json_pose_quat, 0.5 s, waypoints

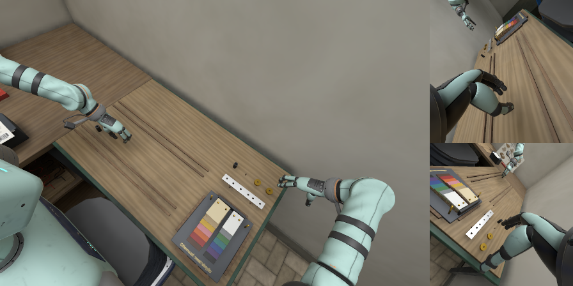R 554 -382 1025, 0 0 -100, 0 100 0, 81, tips 13 -10 103, 18 89 104, 3 90 105. L 359 231 931, 0 -1 -100, -41 91 -1, 27, tips 13 -19 104, 20 -59 105, 5 -59 106. Base. Camera 220 -240 1599, 47 24 -85, 61 -79 11
{"right": {"position": [0.554, -0.382, 1.025], "rotation": [0.001, 0.000, 1.000, 0.000], "gripper": 0.081, "thumb": [0.013, -0.010, 0.103], "index": [0.018, 0.089, 0.104], "middle": [0.003, 0.090, 0.105]}, "left": {"position": [0.359, 0.231, 0.931], "rotation": [0.000, 0.209, -0.978, 0.007], "gripper": 0.027, "thumb": [0.013, -0.019, 0.104], "index": [0.020, -0.059, 0.105], "middle": [0.005, -0.059, 0.106]}, "base": [0.000, 0.000, 0.000]}

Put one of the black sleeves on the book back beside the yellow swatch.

{"right": {"position": [0.554, -0.382, 1.026], "rotation": [0.001, 0.001, 1.000, 0.000]}, "left": {"position": [0.352, 0.370, 0.916], "rotation": [0.001, 0.258, -0.966, -0.001], "index": [0.020, -0.060, 0.105]}}
